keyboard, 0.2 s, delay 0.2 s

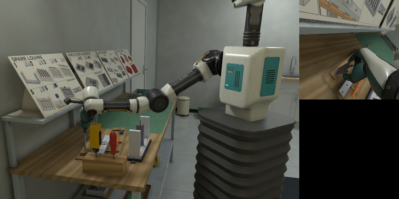R -327 431 1120, -5 100 -2, -38 0 92, 25, tips 15 19 124, 15 74 125, 6 43 67, -9 40 59, -21 39 54. Base. Camera 580, 1 23 97, 100 -2 0

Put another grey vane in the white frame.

> d22 r15 w2 q5 x14 middle 0 1 -1 ring 0 0 -1 little 0 1 -1
